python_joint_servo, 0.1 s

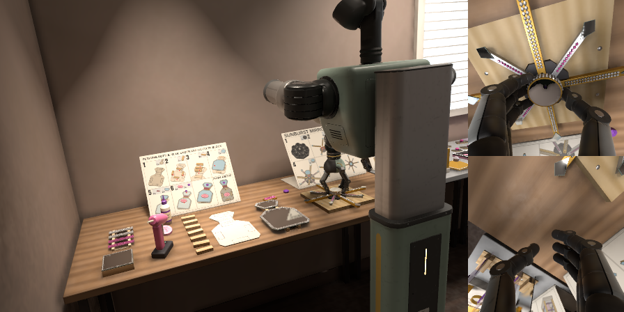R joints 94 64 -113 115 -71 -7 94, 429 -341 86, -1 1 -100, 70 71 0, 21, tips 0 -20 145, 23 18 146, 0 18 146, -23 19 147. L joints 95 -8 -120 100 -58 -1 89, 373 -82 46, 0 -1 -100, 30 96 -1, 51, tips 0 33 145, 23 -28 146, 0 -35 146, -23 -27 145. Torso joints 758. Base. Camera -828 753 605, 92 -29 -25, -32 -94 -10
right.servo_j([1.634, 1.121, -1.976, 2.014, -1.241, -0.117, 1.648])
right.gripper.move(0.021)
right.move_thumb(0.000, -0.020, 0.145)
right.move_index(0.023, 0.018, 0.146)
right.move_middle(0.000, 0.018, 0.146)
right.move_ring(-0.023, 0.019, 0.147)
left.servo_j([1.651, -0.139, -2.102, 1.746, -1.013, -0.018, 1.561])
left.gripper.move(0.051)
left.move_thumb(0.000, 0.033, 0.145)
left.move_index(0.023, -0.028, 0.146)
left.move_middle(0.000, -0.035, 0.146)
left.move_ring(-0.023, -0.027, 0.145)
torso.move(0.758)
base.move(0.000, 0.000, 0.000)

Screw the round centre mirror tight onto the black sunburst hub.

right.servo_j([1.629, 1.118, -1.978, 2.011, -1.236, -0.120, 1.648])
right.move_thumb(0.000, -0.021, 0.145)
right.move_middle(0.000, 0.019, 0.146)
right.move_ring(-0.023, 0.018, 0.147)
left.servo_j([1.690, -0.175, -2.158, 1.741, -0.956, 0.020, 1.124])
left.gripper.move(0.036)
left.move_thumb(0.000, 0.018, 0.141)
left.move_index(0.023, -0.022, 0.145)
left.move_middle(0.000, -0.021, 0.144)
left.move_ring(-0.023, -0.023, 0.145)
torso.move(0.761)
